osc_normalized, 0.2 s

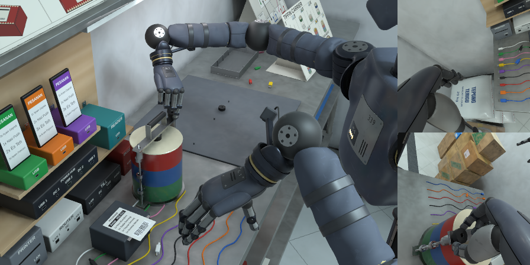R 536 -344 228, 8 12 -99, -36 93 9, 13, tips 16 27 125, 15 66 126, 6 43 74, -10 40 66, -21 39 59. L 476 271 374, 0 0 -100, -100 0 0, 96, tips 15 12 123, 21 -106 124, 4 -106 125, -13 -107 122, -28 -104 102. Base. Camera 575 861 973, -8 -82 -56, -100 8 2

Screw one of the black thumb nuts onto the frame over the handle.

[-0.001, -0.002, 0.001, -0.011, -0.009, 0.113, 1.00, 0.004, 0.022, -0.017, 0.012, -0.056, -0.012, 0.000, 0.000, 0.000, 0.000, 0.000, 0.000, 0.000, 0.000, 0.000, 0.000, 0.000, 0.000, 0.000, 0.000, 0.000, -1.00, 0.000, 0.000, 0.000, 0.000, 0.000, 0.000, 0.000, 0.000, 0.000, 0.000, 0.000, 0.000, 0.000, 0.000, 0.000, 0.000, 0.000, 0.000]
